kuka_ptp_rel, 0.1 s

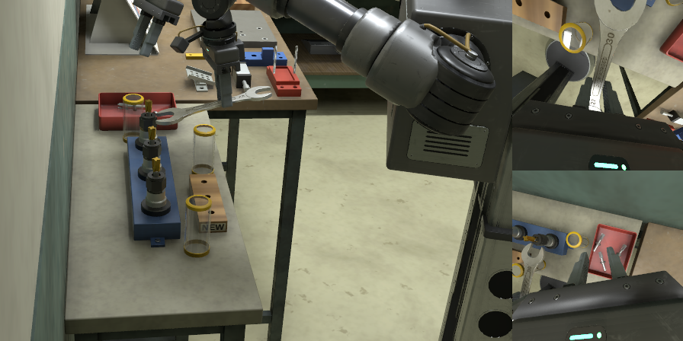R joints 110 35 -111 89 -56 12 103, 651 -221 179, 30 30 -90, 71 -71 0, 34. L joints 111 -18 -109 76 -67 33 32, 449 -115 134, -14 -2 -99, 44 -90 -4, 21. Torso joints 730. Base. Camera 210 1352 786, 10 -87 -48, -99 -15 7

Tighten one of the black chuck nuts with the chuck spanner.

R: PTP_REL {A1 0.03, A2 0.10, A3 0.01, A4 0.13, A5 0.00, A6 -0.03, A7 0.01}
L: PTP_REL {A1 -0.05, A2 -0.03, A3 -0.19, A4 -0.29, A5 0.00, A6 0.08, A7 -0.28}
L: GRIP(0.0)
